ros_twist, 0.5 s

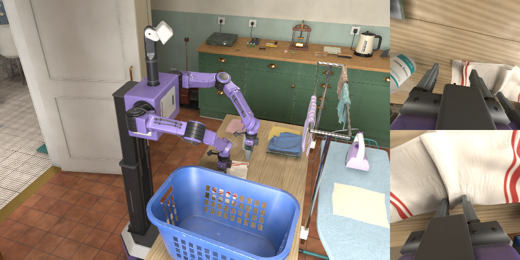R 449 -11 818, 0 0 -100, -2 -100 0, 35. L 564 172 875, 1 0 -100, -2 -100 0, 76. Base. Camera 761 -1435 2032, -27 80 -53, 95 31 -1

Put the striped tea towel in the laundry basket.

right_twist: {linear: {x: 0.065, y: 0.008, z: 0.007}, angular: {x: 0.00, y: 0.00, z: 0.00}}
right_gripper: {position: 0.048}
left_twist: {linear: {x: 0.000, y: 0.000, z: 0.000}, angular: {x: 0.00, y: 0.00, z: 0.00}}
left_gripper: {position: 0.076}
cmd_vel: {linear: {x: 0.000, y: 0.000}, angular: {z: 0.000}}
